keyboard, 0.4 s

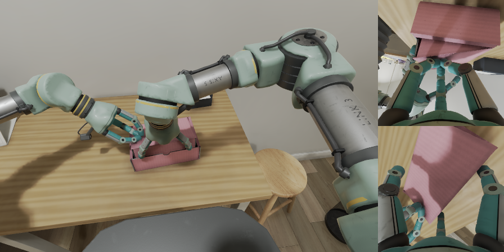R -77 439 367, -8 92 38, 19 39 -90, 142, tips 0 -82 147, 71 40 147, -72 41 146. L -157 430 374, 71 70 3, -51 49 71, 0, tips 0 6 147, 6 -5 146, -7 -5 147. Base. Head -8 46. Camera 1342, 0 72 69, 100 0 0

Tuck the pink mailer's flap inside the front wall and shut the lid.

R> r43 s20 k11 l2 middle 0 2 0 L> d1 f15 s4 i5 j1 z34 thumb 0 -22 -16 index -27 16 -25 middle 26 14 -25
